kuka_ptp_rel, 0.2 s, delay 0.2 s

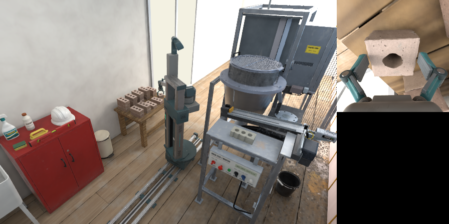R joints -86 73 286 286 0 -73 -5, 124 984 604, 0 0 -100, -100 -1 0, 96. Torso joints 644. Base. Camera -986 -1673 2127, 36 76 -55, 90 -43 0

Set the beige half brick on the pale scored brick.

PTP_REL {A1 -0.03, A2 -0.25, A3 0.9, A4 0.9, A5 0.00, A6 0.26, A7 0.03}
